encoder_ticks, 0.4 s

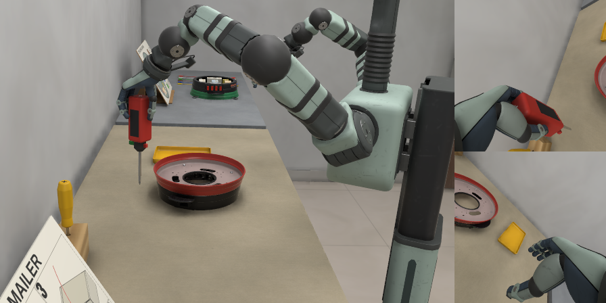R joints 151 67 69 119 80 -15 -50, 431 -286 278, 0 0 -100, 97 26 0, 70, tips 12 -2 104, 17 81 106, 3 81 105, -11 81 102. L joints 150 46 51 92 68 -14 -45, 539 310 296, 0 0 -100, -100 -4 0, 37, tips 13 -13 105, 18 -61 105, 3 -64 105, -11 -59 102. Torso joints 677. Base. Camera -103 1272 611, 37 -87 -33, -91 -41 5
3771,2806,2834,3397,2961,1876,1476,70,12,-2,104,17,81,106,3,81,105,-11,81,102,3758,2569,2624,3097,2825,1889,1540,37,13,-13,105,18,-61,105,3,-64,105,-11,-59,102,677,0,0,2048

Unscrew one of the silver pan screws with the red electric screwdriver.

3772,2807,2835,3398,2962,1876,1477,70,13,-2,104,17,81,105,4,82,105,-11,81,102,3713,2473,2677,3100,2749,1845,1559,22,13,-43,96,17,-45,101,4,-54,102,-11,-57,102,677,0,0,2048
